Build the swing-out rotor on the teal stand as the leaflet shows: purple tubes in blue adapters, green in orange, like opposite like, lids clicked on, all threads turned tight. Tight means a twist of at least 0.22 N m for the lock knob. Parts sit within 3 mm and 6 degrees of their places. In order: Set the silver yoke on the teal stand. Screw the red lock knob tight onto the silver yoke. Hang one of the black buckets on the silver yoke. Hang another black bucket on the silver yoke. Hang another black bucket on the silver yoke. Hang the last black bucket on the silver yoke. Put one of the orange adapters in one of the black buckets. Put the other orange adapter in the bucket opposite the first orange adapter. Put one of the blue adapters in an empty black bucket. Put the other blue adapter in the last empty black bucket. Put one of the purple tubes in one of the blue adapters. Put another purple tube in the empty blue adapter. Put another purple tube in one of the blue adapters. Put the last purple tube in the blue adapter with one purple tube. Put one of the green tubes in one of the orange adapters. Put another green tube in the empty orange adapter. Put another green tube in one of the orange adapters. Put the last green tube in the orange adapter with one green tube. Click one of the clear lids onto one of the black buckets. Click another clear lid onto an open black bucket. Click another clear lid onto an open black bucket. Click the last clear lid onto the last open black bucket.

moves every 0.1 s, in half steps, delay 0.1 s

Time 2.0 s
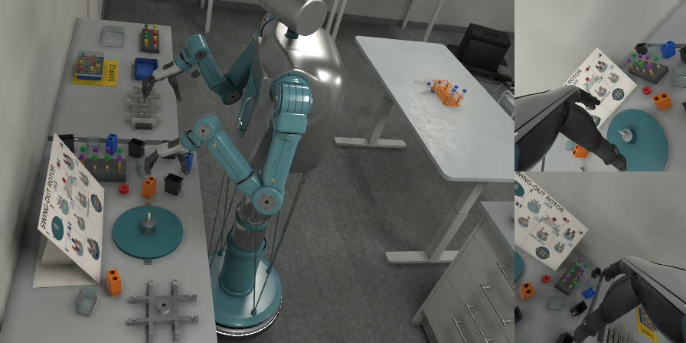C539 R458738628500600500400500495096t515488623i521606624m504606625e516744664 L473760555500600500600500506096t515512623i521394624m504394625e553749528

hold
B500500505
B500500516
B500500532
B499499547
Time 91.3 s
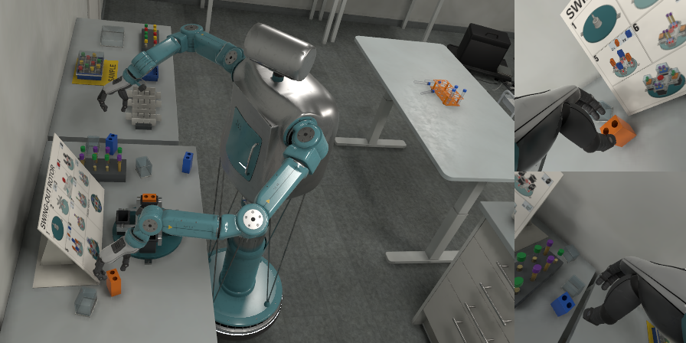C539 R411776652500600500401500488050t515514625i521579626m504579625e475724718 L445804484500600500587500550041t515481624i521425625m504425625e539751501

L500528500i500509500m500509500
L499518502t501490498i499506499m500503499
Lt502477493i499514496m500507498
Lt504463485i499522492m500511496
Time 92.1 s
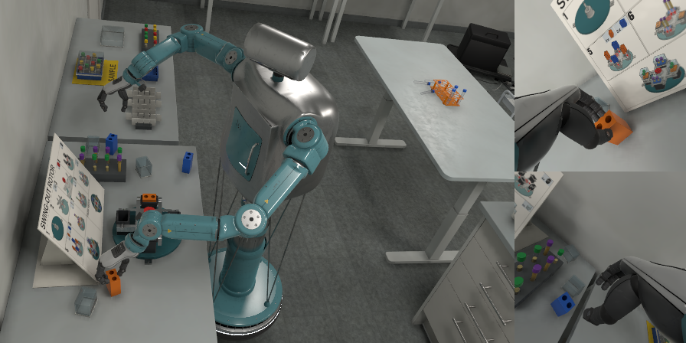C539 R411776652500600500401500488050t515514625i521579626m504579625e475724718 L445808484500600499587500550024t515471623i520432625m504432625e539752502

Lt504464484i500525490
Lt504466486i500523492m500512496
L502494501500504500500t503469488i499521493m500511496e505492491
L504482505500508500500t503470488i498520493
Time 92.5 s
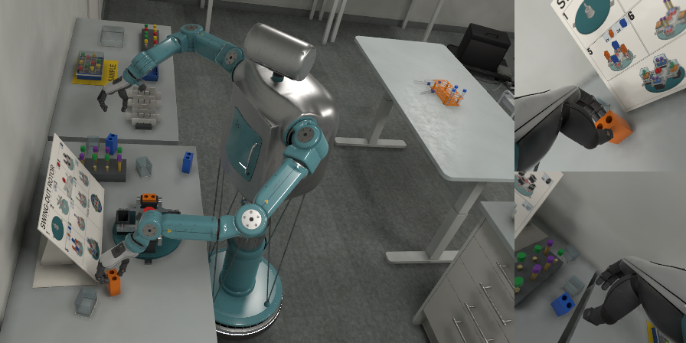C539 R411776652500600500401500488050t515514625i521579626m504579625e475724718 L445808484500600499587500550024t515472624i522433625m505432625e539752502

L506468515500520500500t503471489i498519493m500510496
L512458530500540500500t503472490i499519494
L519450540502554501500t503473490i499518494
L523446546502562501500m500509497
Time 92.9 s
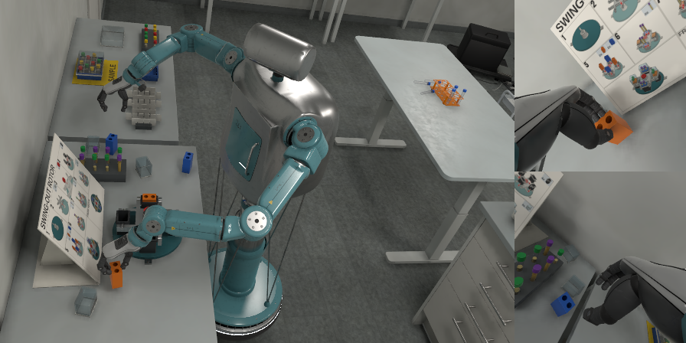C539 R411776652500600500401500488050t515514625i521579626m504579625e475724718 L447801489500600499595500531025t515472624i521433625m504432625e542749498

L523446548500566500500t503474490
L522446550500568500500t503473490
L522450550501568498500
L522456550501568498500
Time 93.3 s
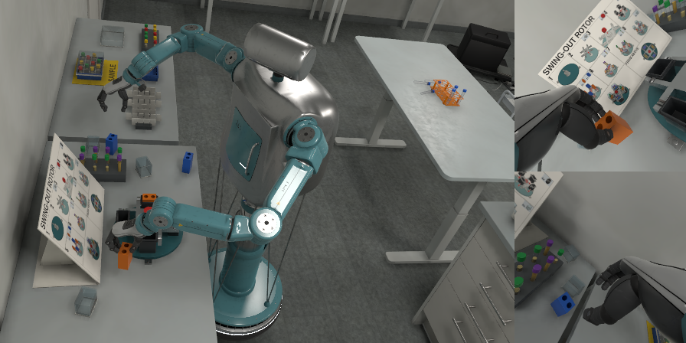C539 R411776652500600500401500488050t515514625i521579626m504579625e475724718 L452790499499600499599501484025t515472624i521433625m504432625e547746493

L521462552503568500500
L522468550503568500500
L522474550500568500500
L522480550500568500500
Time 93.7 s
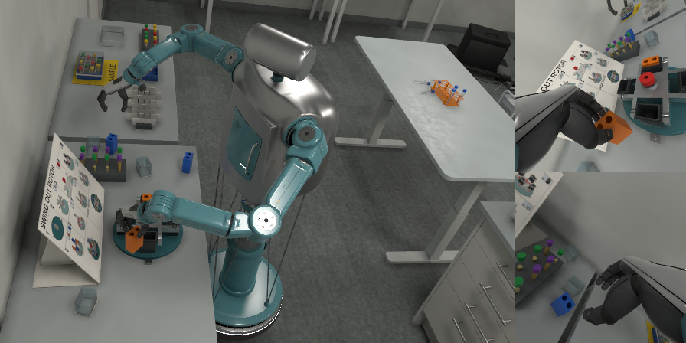C539 R411776652500600500401500488050t515514625i521579626m504579625e475724718 L457782509499600500580501440025t515472624i521433625m504432625e546742492

L521486552501568498500
L521488552501568498500
L522494547501564498500
L520500543501558498500e468490518
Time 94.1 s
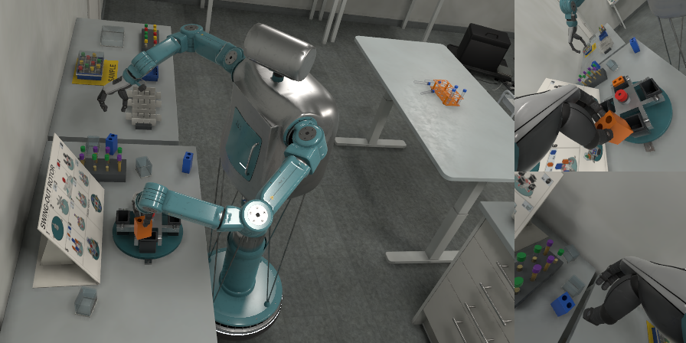C539 R411776652500600500401500488050t515514625i521579626m504579625e475724718 L462780519499600500542501409025t515472624i521433625m504432625e540741495

L516514532500544500500e475494516
L510530520500526500500
L505534509501512498500
L500522503
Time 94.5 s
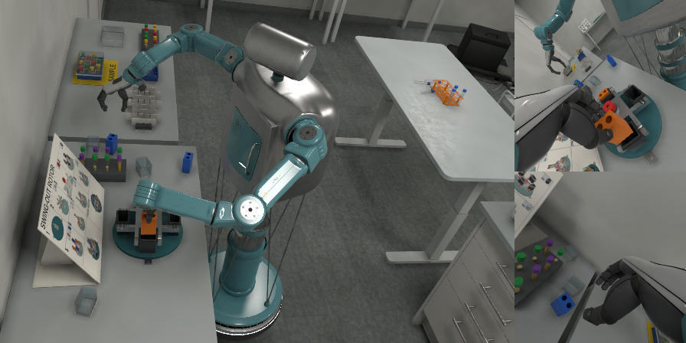C539 R411776652500600500401500488050t515514625i521579626m504579625e475724718 L465784526499600501515501401025t515472624i521433625m504432625e535741499

L500508500
L500502500
hold
hold
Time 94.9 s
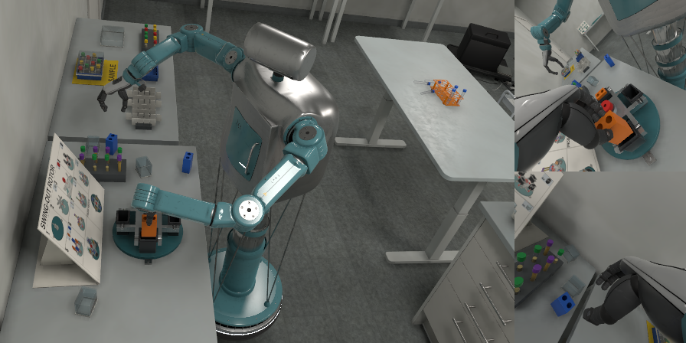C539 R411776652500600500401500488050t515514625i521579626m504579625e475724718 L465786526500600501515501401025t515472624i521433625m504432625e534742499

hold
L498502499499502502500
L498508499
L500522500497502500500
L500538500
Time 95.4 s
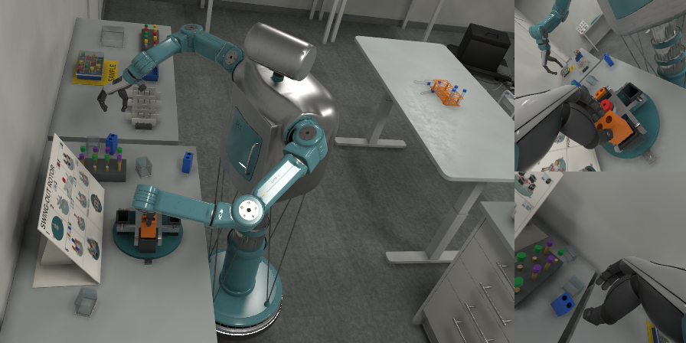C539 R411776652500600500401500488050t515514625i521579626m504579625e475724718 L464788525499600500514500401025t515472624i521433625m504432625e534742500

L500552500
L500560500
L500558500
L500548500
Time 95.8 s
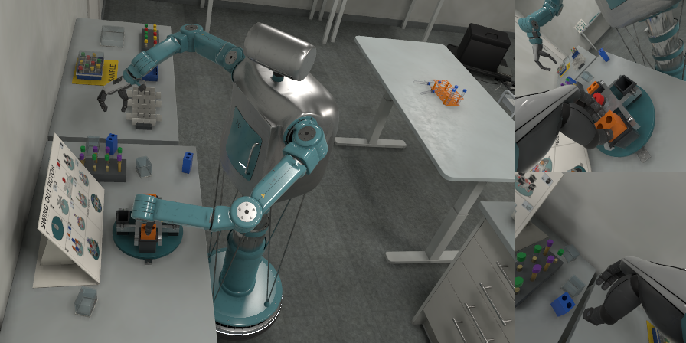C539 R411776652500600500401500488050t515514625i521579626m504579625e475724718 L464798525500600500513500401025t515472624i521433625m504432625e534746502

L500526500
Lt502472490i499519494m500510497
L500500500
hold
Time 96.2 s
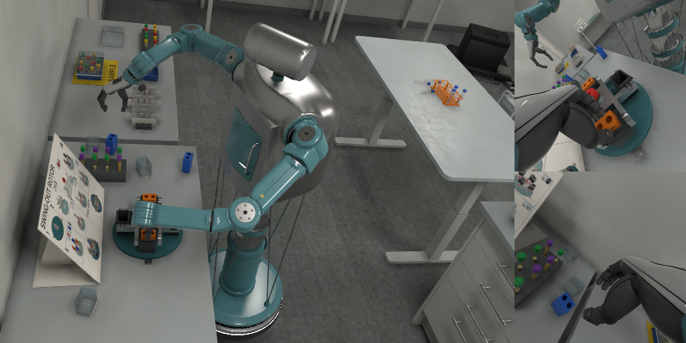C539 R411776652500600500401500488050t515514625i521579626m504579625e475724718 L464803525499600500513500401025t515472624i521433625m504432625e534748504

hold
L500502500t501485496i500510497m500505498
Lt501500500i500499500m501500500
Lt500501500m500499500
Lt500501500i500498500m500498500
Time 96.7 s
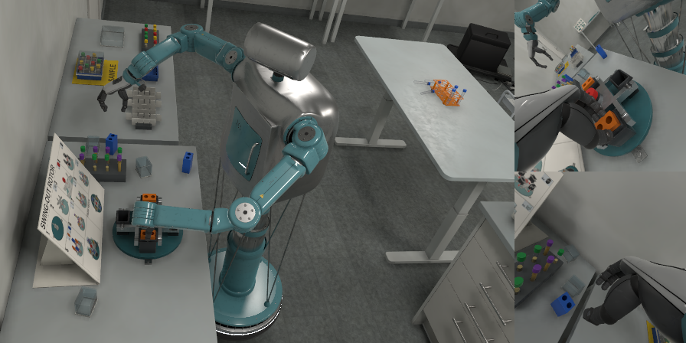C539 R411776652500600500401500488050t515514625i521579626m504579625e475724718 L464803525499600500513500401027t515474624i521432625m504431625e534748504

Lt500501500i500498500m500498500
L500496500t500502500i500497500m500497500
L500472503t500506500i500496500m500496500
L501446508t500504500m500498500
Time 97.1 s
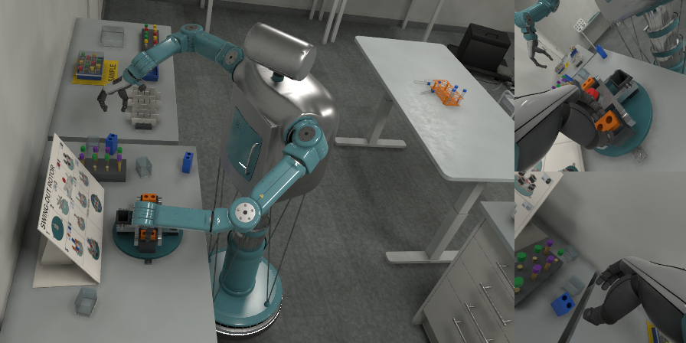C539 R411776652500600500401500488050t515514625i521579626m504579625e475724718 L464803525499600500513500401031t515475624i521429625m504429625e534748504

L507436536500502500500t500508500i500492500m500493500
L513442571500506500500t500511500i500488500m500489500e506492489
L519468603500508500500i500491500m500491500e502504501
L524492622501508498500
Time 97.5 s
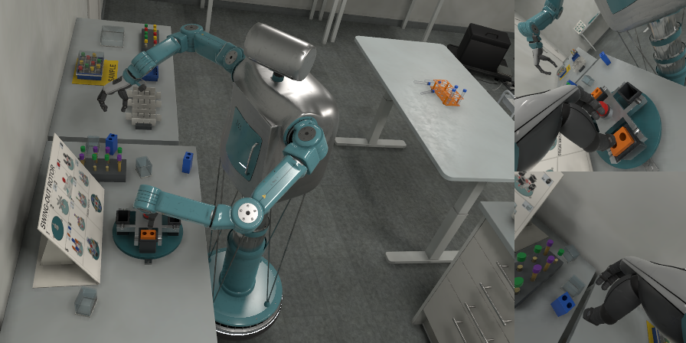C539 R411776652500600500401500488050t515514625i521579626m504579625e475724718 L466791533499600499511499401047t515483624i521421625m504422626e535746501

L528508630501510498500
L527512632503510500500
L525514631503510500500
L526514629500510500500
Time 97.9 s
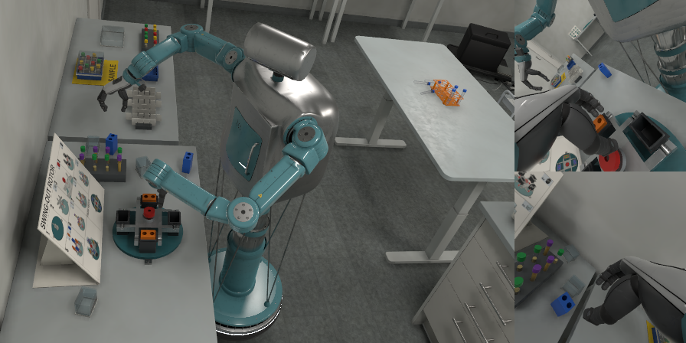C539 R411776652500600500401500488050t515514625i521579626m504579625e475724718 L471791559499600499505499400057t514489624i521417625m504417625e533750506

L526514629500510500500
L525512631500510500500
L525514631502510501500
L525514631503508500500
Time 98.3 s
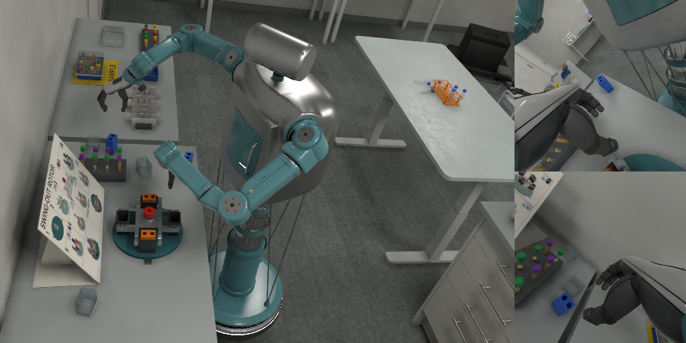C539 R411776652500600500401500488050t515514625i521579626m504579625e475724718 L477794587499600499498499400058t514489624i521417625m504417625e527755518

L526512629501508498500e465500574
L526512629500510500500e452474569
L525512628502510501500e447454568
L524514620502508501500e458464577
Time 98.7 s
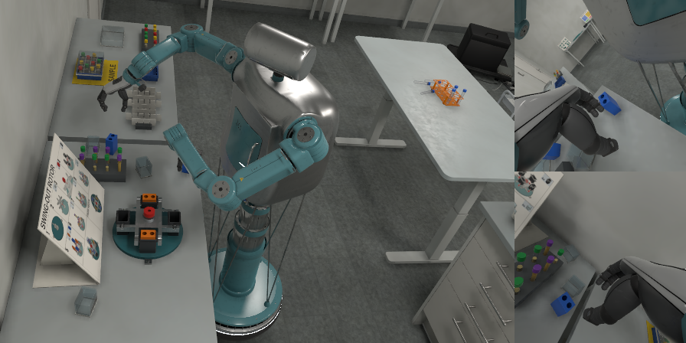C539 R411776652500600500401500488050t515514625i521579626m504579625e475724718 L482797614500600499491499400058t514489624i521417625m504417625e519755534

L517516592500506500500
L512518560500504500500
L505514526
L501508508
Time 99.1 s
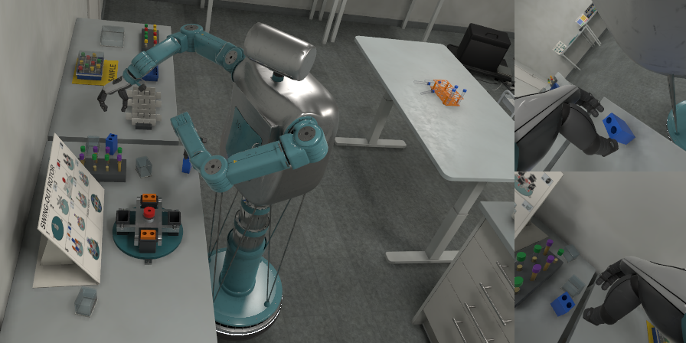C539 R411776652500600500401500488050t515514625i521579626m504579625e475724718 L486800634500600499486499401058t514489624i521417625m504417625e513750548

hold
L500502500
hold
hold
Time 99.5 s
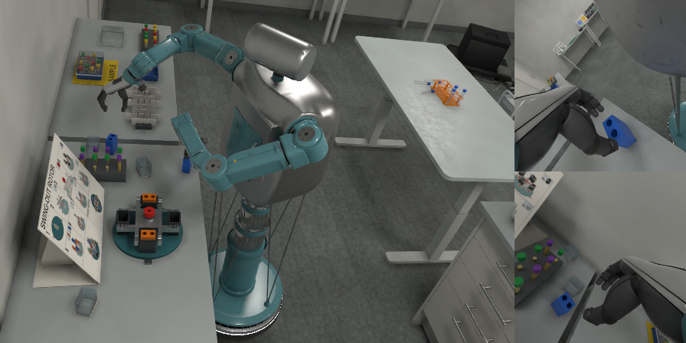C539 R411776652500600500401500488050t515514625i521579626m504579625e475724718 L486802635500600499486499401058t514489624i521417625m504417625e514751549

hold
L498510499
L498522499t501496500i500503500m500503500
L501530498503500500500t501490500i500509500m500509500
L501528498t500488500i500512500m500512500
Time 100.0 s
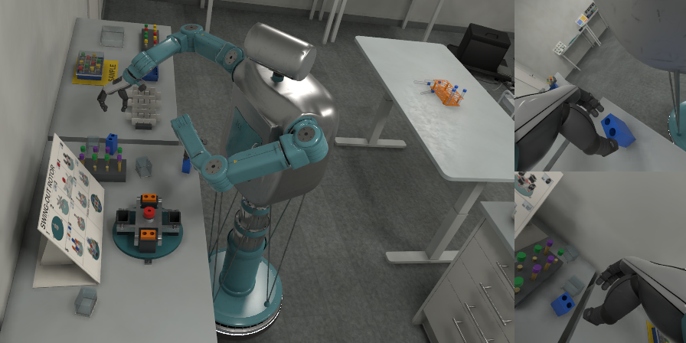C539 R411776652500600500401500488050t515514625i521579626m504579625e475724718 L486805635500600500486500401055t515488624i521418625m504418626e515753550

Lt500495500i500502500m500501500
L500506500t501483497i499509498m500504498
Lt503467490i499518495m500509496
Lt504459485i499526492m501514495
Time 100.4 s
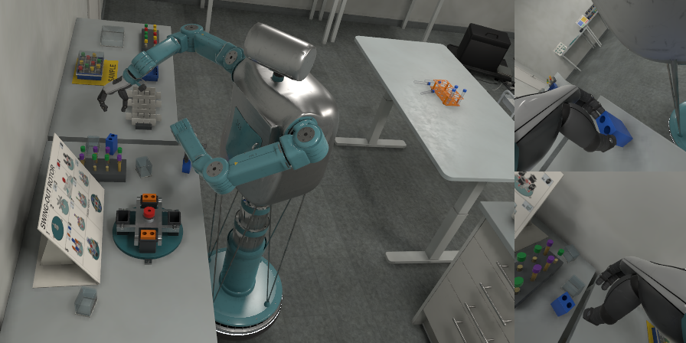C539 R411776652500600500401500488050t515514625i521579626m504579625e475724718 L486807635500600501486501401043t515482624i521424625m504423625e515754550

Lt504461486i500525493
Lt504460485i500528492m501516496
hold
Lt504462486i498526493m500515496
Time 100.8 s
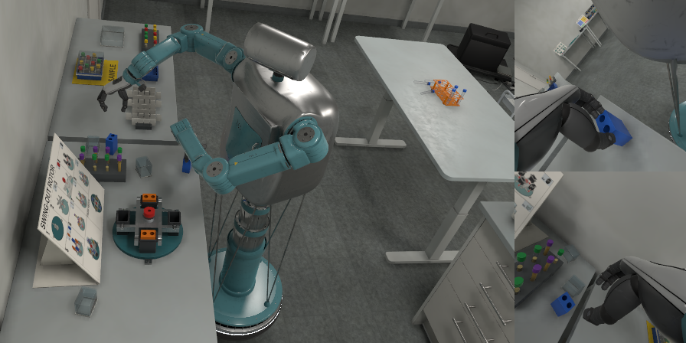C539 R411776652500600500401500488050t515514625i521579626m504579625e475724718 L486807635500600501486501401040t515479624i522425625m505424625e515754550

Lt503464487i498524493m500514496
Lt503467489i498522495m500513497
Lt503469490i500521495m500512497
L498488496t503471491i500520495m500511497
L499462489500498500500t503472492i500519496
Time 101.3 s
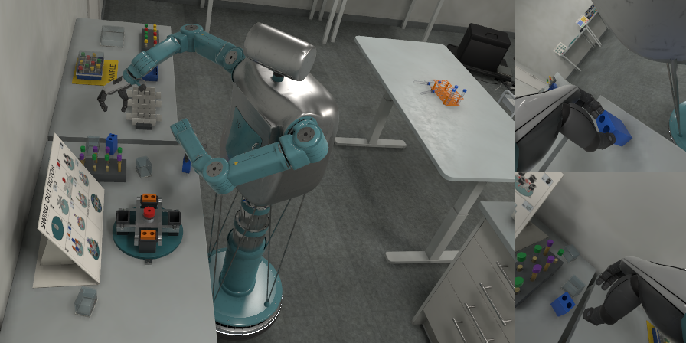C539 R411776652500600500401500488050t515514625i521579626m504579625e475724718 L486807635500600501486501401040t515480624i521425625m505424625e515754550

L497440465500496500500
L496434426500494500500t502473492i499518496
L495438395500490500500e507472396
L496442381501488498500
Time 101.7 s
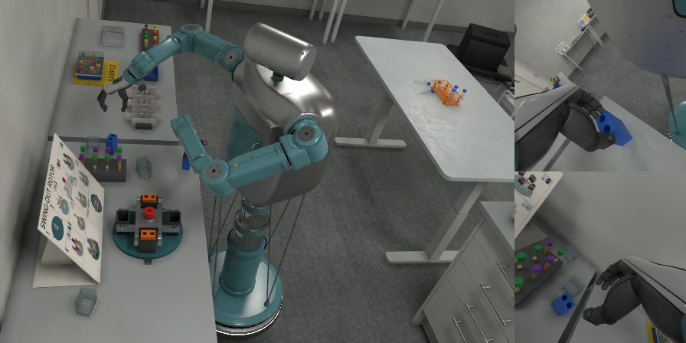C539 R411776653500600500401500488050t515514625i521579626m504579625e475724718 L486797627499600500489500401040t516480624i522424625m504424625e514751541

L495448375500488497500
L497454374500488497500t502471491i499520495
L495464372500488497500
L495472370500488500500
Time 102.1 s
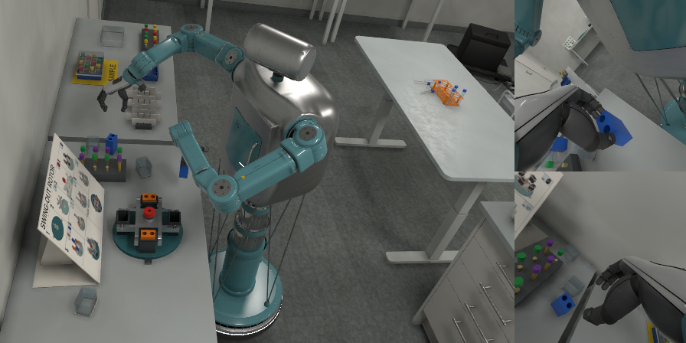C539 R411776652500600500401500488050t515514625i521579626m504579625e475724718 L485785598500600501499501400040t516480624i521424625m504424625e523744513

L494482367500488500500
L494490367500488497500
L494498367500488497500e565480436
L495502370500488500500
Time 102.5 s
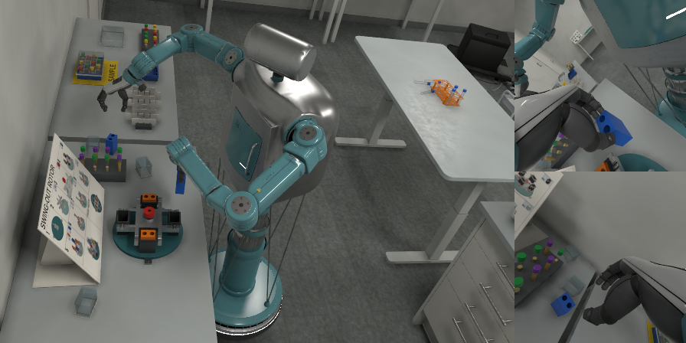C539 R411776652500600500401500488050t515514625i521579626m504579625e475724718 L484782574500600501507501400040t516480624i521424625m504424625e533742501

L496506391500490500500
L498516425498492499500
L496518459
L498512483
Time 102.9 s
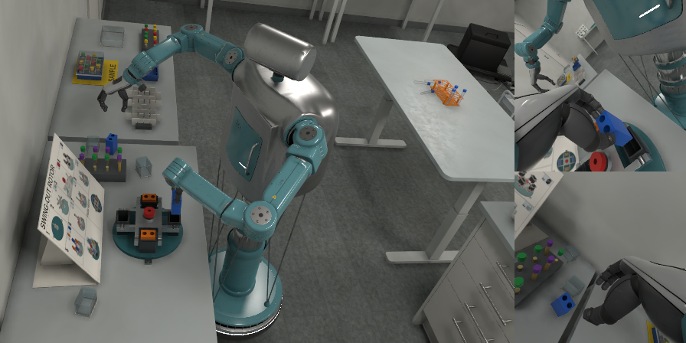C539 R411776652500600500401500488050t515514625i521579626m504579625e475724718 L483783551500600502514502401040t516480624i521425625m504424625e545740492

L500506497
hold
hold
hold
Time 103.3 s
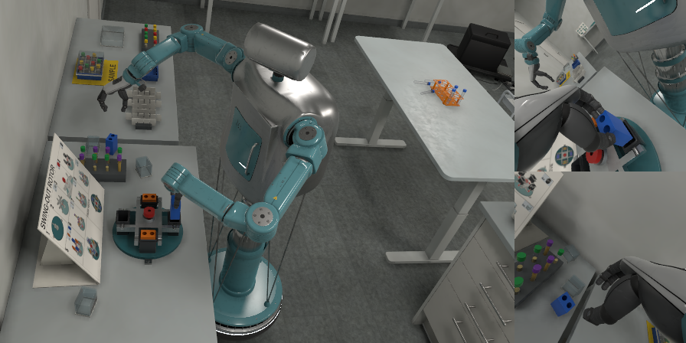C539 R411776652500600500401500488050t515514625i521579626m504579625e475724718 L483785549500600501514501401040t516480624i521425625m504424625e545741492

L500504500500502500500
L498510499500504500500
L501524498500504500500
L500536500
L500552500
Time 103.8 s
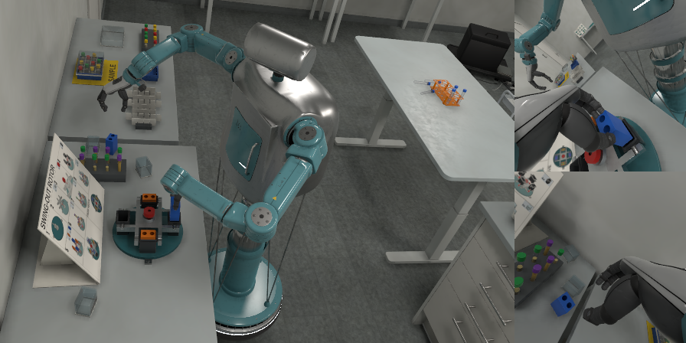C539 R411776652500600500401500488050t515514625i521579626m504579625e475724718 L483788549500600501512501401040t516480624i521425625m504424625e545742492

L500560500
L500556500
L500546500
L500528500
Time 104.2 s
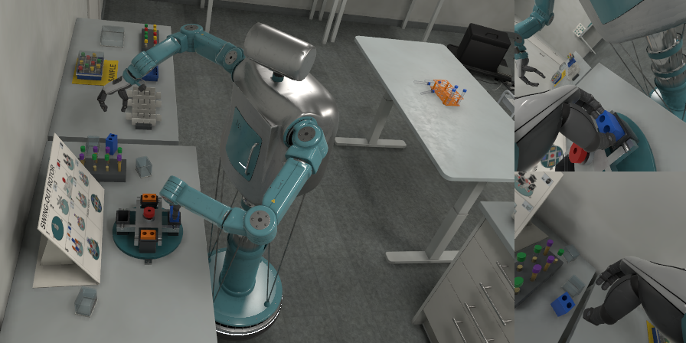C539 R411776652500600500401500488050t515514625i521579626m504579625e475724718 L483800549500600501512501401040t516480624i521425625m504424625e546748495

hold
hold
hold
R498526496500510500500 L500502500t501485497i500510498m500506499
